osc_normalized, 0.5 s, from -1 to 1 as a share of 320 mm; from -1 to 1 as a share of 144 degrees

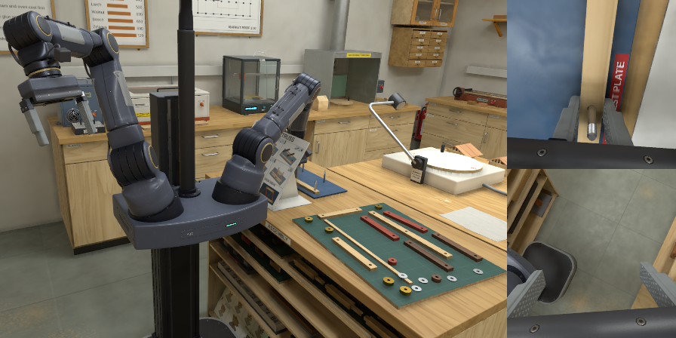R 254 -389 441, 35 20 -91, 50 -86 0, 110. L -211 597 24, 0 0 -100, -1 -100 0, 25. Base. Camera 1176 -497 675, -80 50 -33, 52 85 4

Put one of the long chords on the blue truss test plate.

[0.000, 0.001, 0.000, 0.000, 0.000, 0.000, -1.00, -0.001, -0.002, 0.019, 0.000, -0.001, 0.000, 0.34, 0.000, 0.000, 0.000]
